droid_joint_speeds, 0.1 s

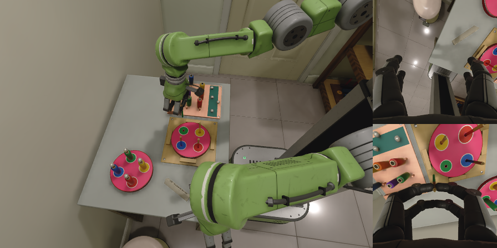R joints -21 8 58 29 37 -115 -16, 551 -23 108, 2 -1 -100, 26 97 0, 0, tips 19 -8 130, 18 8 131, -18 5 129, -18 -5 129. L joints 21 -28 77 62 123 143 -146, 426 331 164, -1 0 -100, 37 -93 0, 126, tips 18 74 147, 18 -74 147, -18 -74 147, -18 74 147. Torso joints 799. Base. Camera 468 393 696, 6 -51 -86, -99 -11 -1

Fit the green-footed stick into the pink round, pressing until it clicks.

[-0.22, 0.08, -0.05, -0.06, -0.05, 0.06, 0.16, 1.00, 0.000, 0.000, 0.000, 0.000, 0.000, 0.000, 0.000, 0.000, 0.000, 0.000, 0.000, 0.000, 0.00, 0.00, 0.00, 0.00, 0.00, 0.00, 0.00, 0.00, 0.000, 0.000, 0.000, 0.000, 0.000, 0.000, 0.000, 0.000, 0.000, 0.000, 0.000, 0.000, 0.000, 0.000, 0.000, 0.00]
